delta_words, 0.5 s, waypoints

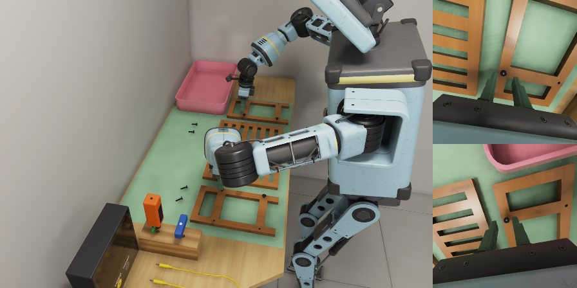R 130 923 1395, -4 100 0, 20 0 98, 30. L 22 931 896, 0 100 0, -21 0 -98, 30. Base. Camera 992, 0 64 77, 100 0 0

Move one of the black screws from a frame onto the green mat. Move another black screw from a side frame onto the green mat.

R right 7 down 9 away 3 tipright 2 L down 1 tipaway 0 B500500500
